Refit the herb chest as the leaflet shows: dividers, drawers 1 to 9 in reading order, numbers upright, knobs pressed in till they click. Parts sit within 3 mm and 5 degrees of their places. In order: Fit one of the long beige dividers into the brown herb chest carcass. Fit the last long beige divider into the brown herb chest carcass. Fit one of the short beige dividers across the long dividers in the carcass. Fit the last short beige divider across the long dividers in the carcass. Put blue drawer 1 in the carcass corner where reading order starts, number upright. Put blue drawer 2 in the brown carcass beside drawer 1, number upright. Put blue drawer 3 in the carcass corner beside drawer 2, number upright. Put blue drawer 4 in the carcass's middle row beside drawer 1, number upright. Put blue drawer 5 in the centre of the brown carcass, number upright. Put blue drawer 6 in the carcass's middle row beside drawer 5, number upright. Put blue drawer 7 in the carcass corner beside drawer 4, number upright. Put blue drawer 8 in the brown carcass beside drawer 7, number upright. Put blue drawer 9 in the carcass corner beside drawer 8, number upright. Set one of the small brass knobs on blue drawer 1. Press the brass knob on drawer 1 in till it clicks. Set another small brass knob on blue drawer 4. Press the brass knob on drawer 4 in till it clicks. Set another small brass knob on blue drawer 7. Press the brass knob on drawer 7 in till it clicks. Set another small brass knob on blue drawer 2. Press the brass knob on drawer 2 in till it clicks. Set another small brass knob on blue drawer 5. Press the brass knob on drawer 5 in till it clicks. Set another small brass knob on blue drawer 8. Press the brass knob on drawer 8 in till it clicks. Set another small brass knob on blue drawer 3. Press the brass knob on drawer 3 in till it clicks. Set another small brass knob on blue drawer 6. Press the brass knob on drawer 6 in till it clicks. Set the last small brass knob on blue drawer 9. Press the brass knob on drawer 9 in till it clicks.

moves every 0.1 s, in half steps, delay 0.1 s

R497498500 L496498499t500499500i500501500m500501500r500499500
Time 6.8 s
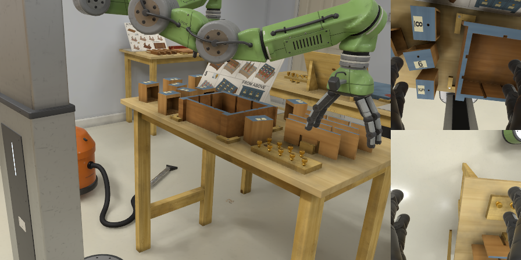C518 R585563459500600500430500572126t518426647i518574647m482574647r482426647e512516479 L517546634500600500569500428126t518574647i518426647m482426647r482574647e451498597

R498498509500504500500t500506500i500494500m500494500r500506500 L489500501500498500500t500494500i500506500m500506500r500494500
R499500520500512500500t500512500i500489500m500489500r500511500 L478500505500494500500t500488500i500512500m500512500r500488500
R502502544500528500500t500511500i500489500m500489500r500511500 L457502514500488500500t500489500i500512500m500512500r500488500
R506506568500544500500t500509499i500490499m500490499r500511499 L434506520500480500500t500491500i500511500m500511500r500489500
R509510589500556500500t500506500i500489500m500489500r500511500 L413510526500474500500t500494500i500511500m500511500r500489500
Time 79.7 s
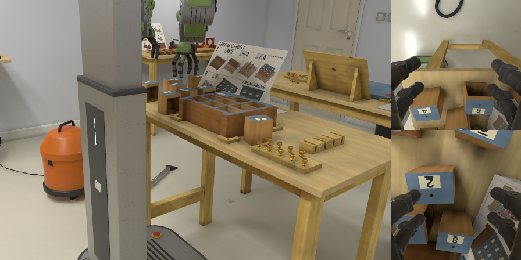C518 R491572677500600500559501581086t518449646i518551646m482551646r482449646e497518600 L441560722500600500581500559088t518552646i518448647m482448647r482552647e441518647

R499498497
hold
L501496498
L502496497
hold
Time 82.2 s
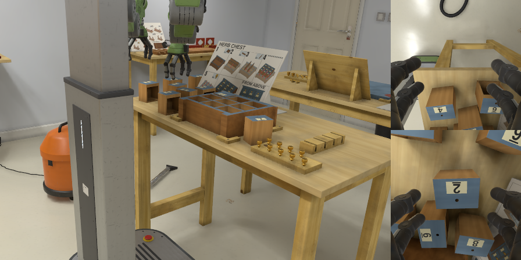C518 R483573670500600500559500581086t518449646i518551646m482551646r482449646e489519593 L433560715500600499581500559088t518552646i518448647m482448647r482552647e433518640

R499518494
R500510493
hold
hold
hold
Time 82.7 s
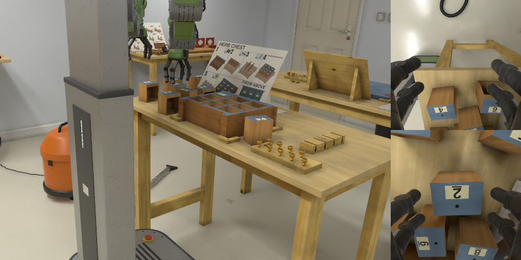C518 R483577670500600500559500581086t518449646i518551646m482551646r482449646e489523593 L433560715500600500581500559088t518552646i518448647m482448647r482552647e433518640

hold
hold
hold
hold
R499498494
hold
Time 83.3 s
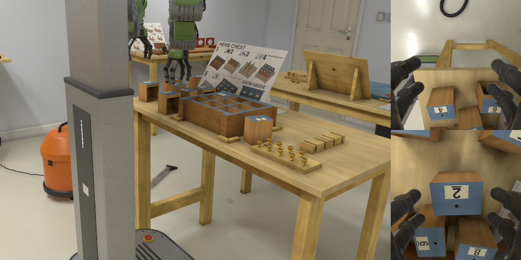C518 R483577670500600500559500581086t518449646i518551646m482551646r482449646e489523593 L433560715500600499581500559088t518552646i518448647m482448647r482552647e433518640

R498498496
Re500506507
Re500506507
Re500506507
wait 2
R500502500500488500500t500497500i500503500m500503500r500497500
R502506501500478500500
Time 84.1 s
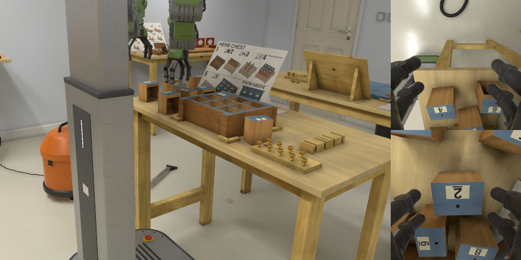C518 R483577670500600500558500581087t518449646i518551646m482551646r482449646e489523593 L433560715500600499581500559088t518552646i518448647m482448647r482552647e433518640

R500512500500484500500
R501518498
R499522497
R499522497t500505500i500496500m500496500r500504500
R499512497t500507500i500494500m500494500r500506500
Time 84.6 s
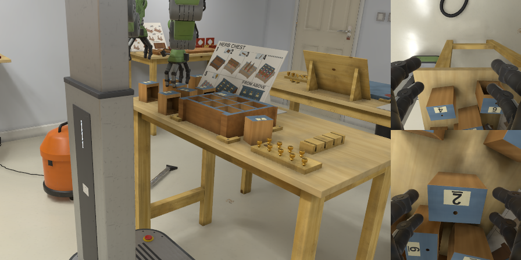C518 R483582670500600500550501586092t518446646i518554646m482554646r482446646e489523593 L433560715500600499581500559088t518552646i518448647m482448647r482552647e433518640

R499502497
Ri500494500m500494500r500506500
Ri500494500m500494500r500506500
Ri500494500m500494500r500506500
Rt500502500i500499500m500494500r500501500
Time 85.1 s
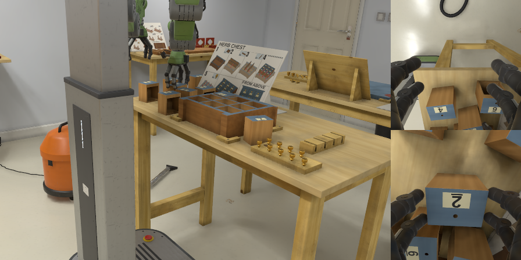C518 R483583670500600500550500586077t518453646i518546646m482545646r482454646e489524593 L433560715500600499581500559088t518552646i518448647m482448647r482552647e433518640

Rt500503500i500501500m500495500
Rt500504500m500500501
Rt500504500m500501500
Rt500501500i500498500m500498500r500502500
Rt500511500i500482499m500480498r500518499
Rt500522497i500465494m500465492r500534494
Rt500530494i500457489m500456487r500543489
Rt500529493r500543489
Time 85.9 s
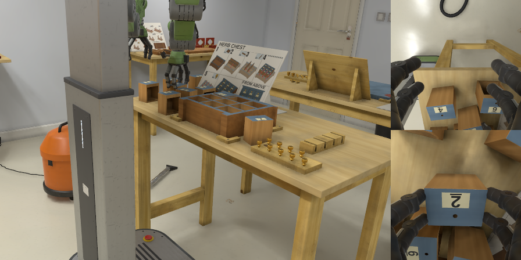C518 R483583670500600500550500586070t518457647i518543646m482541646r482455646e489524593 L433560715500600499581500559088t518552646i518448647m482448647r482552647e433518640

R501488496
R501472496
R499444497
R501422496
R507406490501496498500
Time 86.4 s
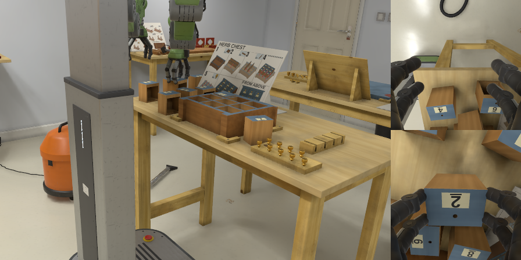C518 R483577670500600500550500586069t518458646i518543646m482541646r482456646e489523593 L433560715500600499581500559088t518552646i518448647m482448647r482552647e433518640

R516404479498490499500
R536424457497478498500
R556448437497468498500
R567472424494462498500
R572484420494460498500
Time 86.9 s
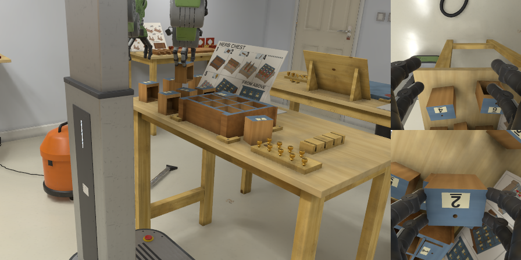C518 R492556660501600501534499594069t518458646i518543646m482541646r482456646e492521589 L433560715500600499581500559088t518552646i518448647m482448647r482552647e433518640

R574490417493460496500
R574492417494458494500
R571492418496458495500
R571494418495458497500
R573494419493460496500
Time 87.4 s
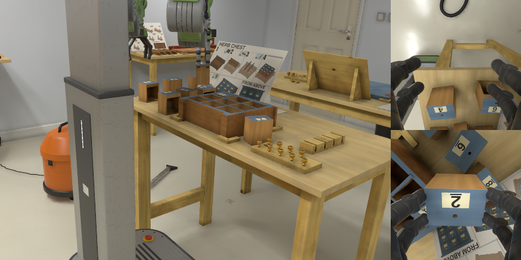C518 R511553639504600499496501600069t518458646i518543646m482541646r482456646e497519570 L433560715500600499581500559088t518552646i518448647m482448647r482552647e433518640

R573492419494460494500
R574492417496458495500
R573492419496458495500
R573492419497458493500
R570496419497460493500
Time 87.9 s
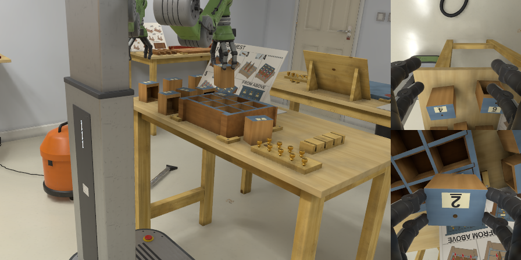C518 R531551618508600499460504591069t518458646i518543646m482541646r482456646e499516553 L433560715500600499581500559088t518552646i518448647m482448647r482552647e433518641

R561514430498466496500e489488452 Le500502500
R546532444498474496500
R527536467498486496500
R509530487499494497500
R502516497
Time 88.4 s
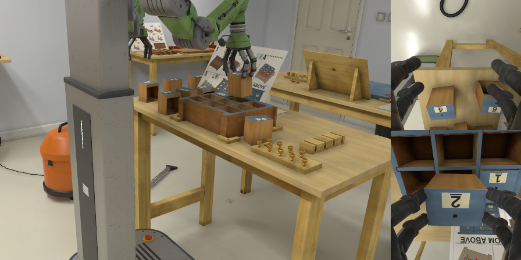C518 R543557605511599501440506580069t518458646i518543646m482541646r482456646e497517542 L433560715500600500581500559088t518552646i518448647m482448647r482552647e433518641

hold
hold
hold
R497498498500498500500
R495498497498494499500
R494500498497492501500
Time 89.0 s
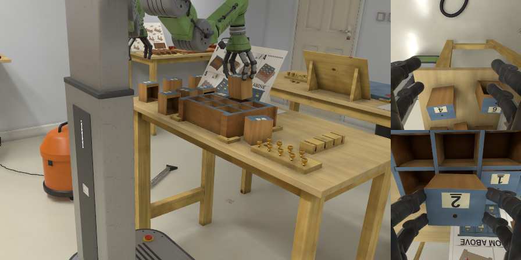C518 R543558605512599501439507579069t518458646i518543646m482541646r482456646e496518542 L433560715500600500581500559088t518552646i518448647m482448647r482552647e433518641

R496502499
R498504499500498500500
R499504497
R499506497
R498508496
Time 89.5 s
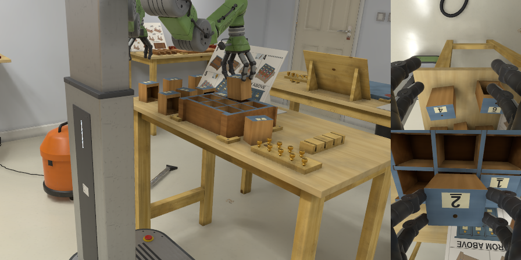C518 R542559605512599500436508577069t518458646i518543646m482541646r482456646e496518542 L433560715500600499581500559088t518552646i518448647m482448647r482552647e433518641

R495506497
R494502498502498501500
R501504498500498507500
R510508499500500514500
R514510497501500517500
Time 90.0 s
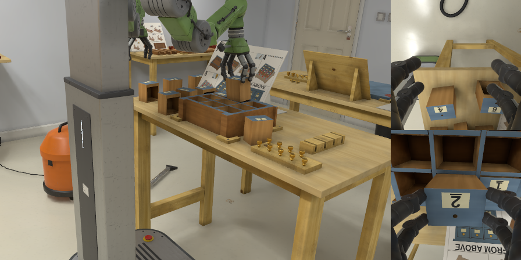C518 R541561605511599500435507576069t518458646i518543646m482541646r482456646e497519542 L433560715500600499581500559088t518552646i518448647m482448647r482552647e433518641

R514510497500500514500
hold
R502500497
hold
hold
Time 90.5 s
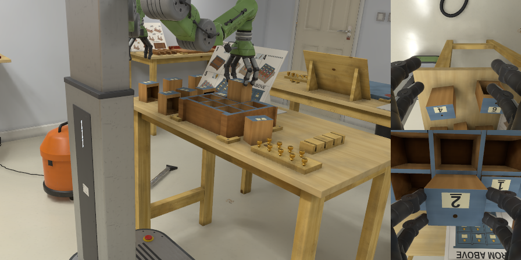C518 R544563605500600500435500576069t518458646i518543646m482541646r482456646e499518545 L433560715500600499581500559088t518552646i518448647m482448647r482552647e433518641

hold
hold
hold
R500500500
hold
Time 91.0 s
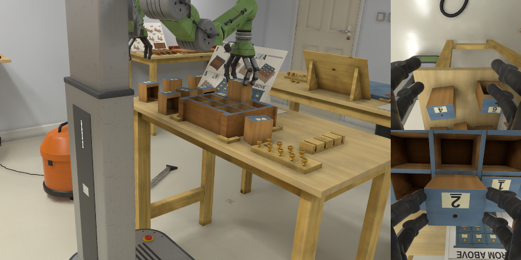C518 R544563605500600500435500576069t518458646i518543646m482541646r482456646e499518545 L433560715500600499581500559088t518552646i518448647m482448647r482552647e433518641

hold
hold
R499508497
R499520497
R499536497
R499548497
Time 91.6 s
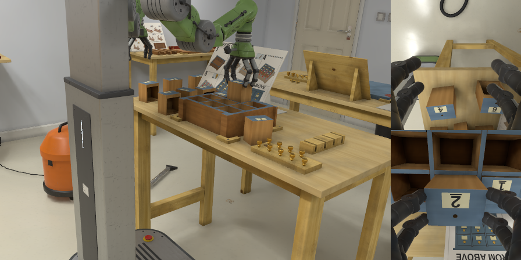C518 R544565606500600500435500576069t518458646i518543646m482541646r482456646e499519545 L433560715500600499581500559088t518552646i518448647m482448647r482552647e433518641

R499548497
R499538497
R499526497
R499518497
R499510497
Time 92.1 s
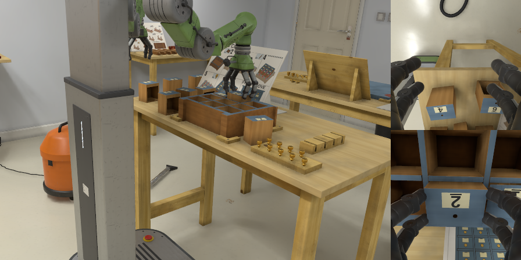C518 R544576606500600500435500576069t518458646i518543646m482541646r482456646e499524544 L433560715500600500581500559088t518552646i518448647m482448647r482552647e433518641

hold
hold
hold
Rt500515498i500478497m500477496r500522497 L513500499
Rt501500500i500500501m500499500r500500501 L529504503
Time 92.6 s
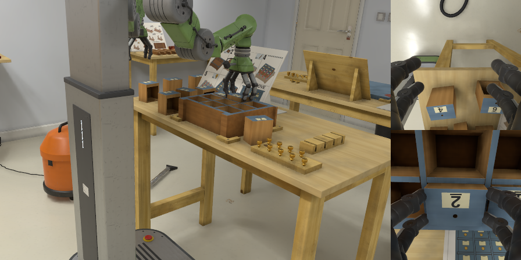C518 R544578606500600500435500576069t518458646i518543646m482541646r482456646e499525544 L433560715500600499581500559088t518552646i518448647m482448647r482552647e433518641

Rt500499500i500501500m500501500r500499500 L557510509
Rt500499500i500501500m500501500r500499500 L580514513
Rt500499500i500501500m500501500r500499500 L598518515
Rt500498500i500502500m500502500r500498500 L606518517
Rt500494500i500506500m500507500r500495500 L610518518
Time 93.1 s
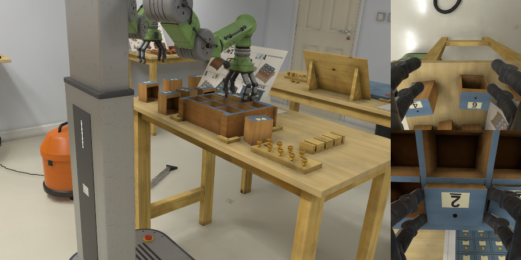C518 R544578606500600500435500576074t519455646i518545647m482544647r482453647e499525544 L452564718500600499581501559088t518552646i518448647m482448647r482552647e438520644

Ri500507500m500507500r500496500 L610520518
R497488498t500497500i500507500m500507500r500499500 L609520517
R499474497i500508499m500508500r500500499 L609520517
R516456498500506500500t500499500i500504499r500499500 L610518518
R534448499500514500500i500501500m500501500 L608518519
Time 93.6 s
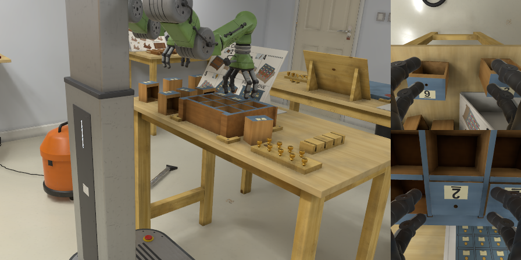C518 R544575606500600500435500576086t519450646i518552647m482551647r482450647e499524544 L479569723499600499581501558088t518552646i518448647m482448647r482552647e450521654

R567460494500526500500i500498500 L603516518
R592482484500536500500 L594516514
R600490468500540500500 L568510509
R597492451500540500500 L542504506
R585492434500540500500 L517500499
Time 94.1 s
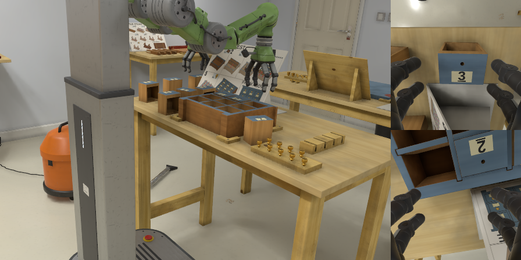C518 R566567602500600500460500592087t519449647i518552646m482552647r482448647e508520550 L505575728499600499581501559088t518552646i518448647m482448647r482552647e463516663

R572492420500538500500 L502498497
R561490411499538497500
R554490404499538497500
R546494401498538499500
R539494398498540499500
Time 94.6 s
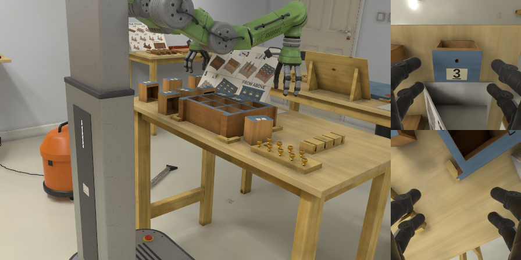C518 R584565579500600501494499600086t519449647i518552646m482552647r482448647e515520547 L507575728500600499581500559088t518552646i518448647m482448647r482552647e464516663

R534494395498542499500
R527492393498544499500
R520492393500544500500
R514492392500546500500
R510494391497546501500
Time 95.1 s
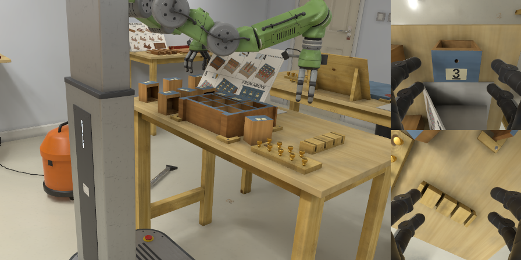C518 R592563551500600502534499594086t519449647i518551646m482552647r482448647e517520540 L507575728500600499581500559088t518552646i518448647m482448647r482552647e464516663

R505494391497546501500
R498494391498544499500
R490492392498540499500
R484492401497534501500 L498498499
R484492412499528502500
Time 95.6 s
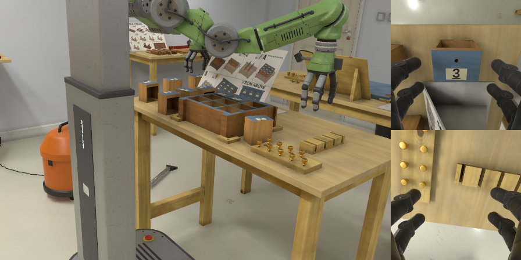C518 R592562523500600501568499573086t519449647i518551646m482552647r482448647e518520533 L507575728500600499581500559088t518552646i518448647m482448647r482552647e464516663

R487496436500518500500
R490498460498510499500
R495498482497504501500
R496498495
hold
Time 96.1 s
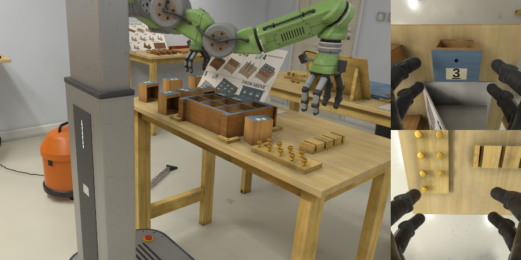C518 R589561510500600501576499564086t519449647i518551646m482552647r482448647e518520529 L507575728500600499581500559088t518552646i518448647m482448647r482552647e464515663

hold
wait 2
L497498498
R497498501 L496498499
hold
hold
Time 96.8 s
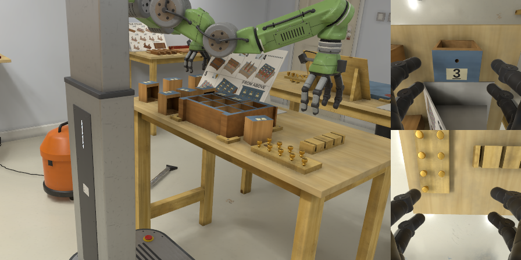C518 R589561511500600500576500565086t519449647i518551646m482552647r482448647e518520529 L507575728500600500581500558088t518552646i518448647m482448647r482552647e464516663

hold
L499506497
L499516497502498501500
L500526500
L500532500
L498530499
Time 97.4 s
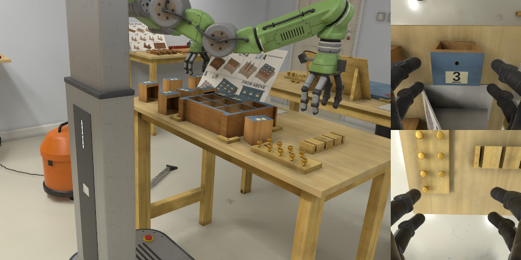C518 R589561511500600500576500565086t519449647i518551646m482552647r482448647e518520529 L507578728500600500581500559088t518552646i518448647m482448647r482552647e464516663

L498520499t500496500i500502500m500502500r500498500
L497508501t500494500i500504500m500504500r500496500
L498502499i500504500m500504500r500496500
Li500505500m500505500r500495500
Li500505500m500505500r500495500
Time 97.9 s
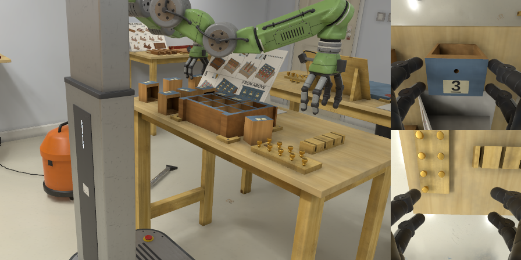C518 R589561511500600500576500565086t519449647i518551646m482552647r482448647e518520529 L507583728500600500581500559080t518547646i518451647m482451647r482549647e465517663

Li500505500m500505500r500495500
Lt500498500i500505500m500505500r500495500
Li500500499m500500499r500500499
Lt500496500
Lt500495500i500509500m500509500r500491500
Lt500484499i500527497m500526497r500474497
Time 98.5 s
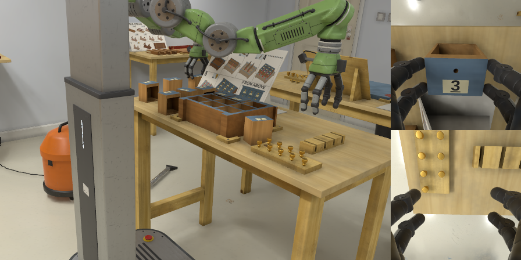C518 R589561511500600500576500565086t519449647i518551646m482552647r482448647e518520529 L507583728500600500581500559074t518544647i518455646m482455646r482545646e465517663

Lt500474495i500541490m500541490r500460491
L498496499t500471494i500543488m500542488r500458488
L498486499i500541488r500458488
L498470499
L497444498
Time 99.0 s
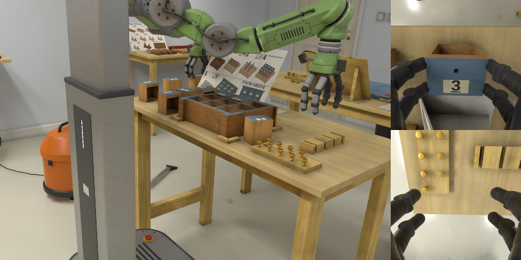C518 R589561511500600500576500565086t519449647i518551646m482552647r482448647e518520529 L507581728500600500581500559069t518543646i518458646m482458646r482543646e465517663

Re496484502 L497418498e501492503
L495400497
L491398492500502500500
L463428468499508502500
L436464441498512503500
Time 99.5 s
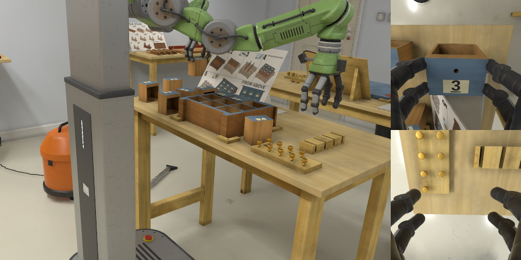C518 R589561511500600500576500565086t519449647i518551646m482552647r482448647e517517530 L505559727500600501581499558069t518543646i518458646m482458646r482543646e464514663

L431488416498512503500
L446494404498510503500
L475498397498508503500
L503498394499506504500
L531500396499504504500
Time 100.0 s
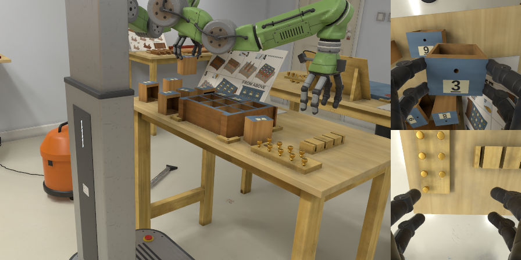C518 R589561510500600500576500565086t519449647i518551646m482552647r482448647e517517530 L493556704499600502586500551069t518543646i518458646m482458646r482543646e453519645

L549500401498506503500
L559500404498510503500
L561500408498512503500
L562498409499516502500
L564496408499520502500
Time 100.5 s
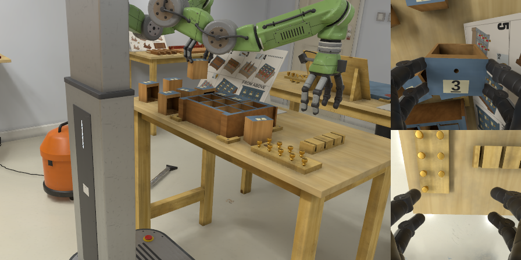C518 R589561511500600500576500565086t519449647i518551646m482552647r482448647e517517530 L507556678496600503590502544069t518543646i518458646m482458646r482543646e453520631

L562498407499526502500
L559498407499530502500
L557498406500532500500
L556498405500534500500
L553496406500538500500
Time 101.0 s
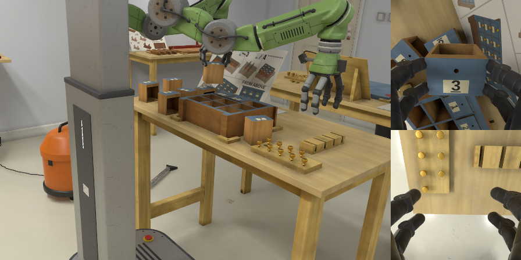C518 R589561511500600500576500565086t519449647i518551646m482552647r482448647e517517530 L524555653495600505598504519069t518543646i518458646m482458646r482543646e458518625

L551496404500540500500
L550496403500542500500
L546498401500546500500
L545496400500548500500
L542496401500548500500
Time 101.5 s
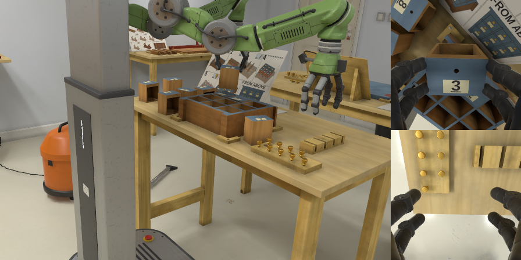C518 R589561511500600500576500565086t519449647i518551646m482552647r482448647e517517530 L537555630496600508599505484069t518543646i518458646m482458646r482543646e466517618

L542496401501550498500
L542496401501552498500
L541496398501552498500
L540496399501552498500
L536502409499548497500
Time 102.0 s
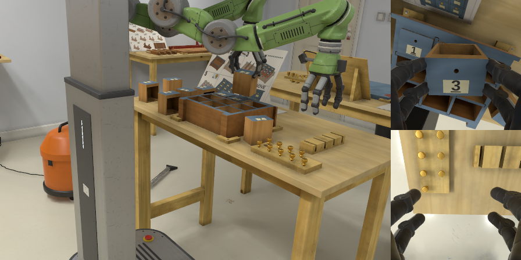C518 R589561511500600500576500565086t519449647i518551646m482552647r482448647e517517530 L550554600500599511578507438069t518543646i518458646m482458646r482543646e476514608

L532506423499540497500
L519516453499524497500
L507520483498510499500
L498516499
hold
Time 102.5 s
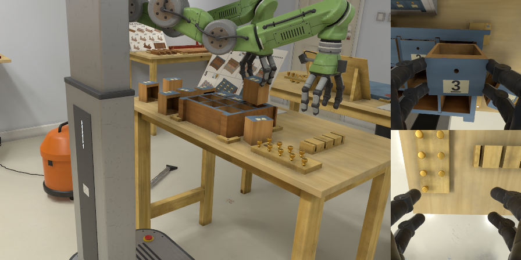C518 R589561510500600500576500565086t519449647i518551646m482552647r482448647e517517530 L556558586502599512561508421069t518543646i518458646m482458646r482543646e482513600

L497498501499500497500
hold
hold
hold
hold
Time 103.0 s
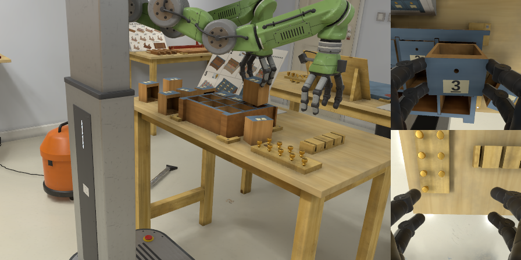C518 R589561510500600500576500565086t519449647i518551646m482552647r482448647e517517530 L556558586504599511561507421069t518543646i518458646m482458646r482543646e482514600

L498498503
L497498505
hold
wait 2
L498500499
L500502500
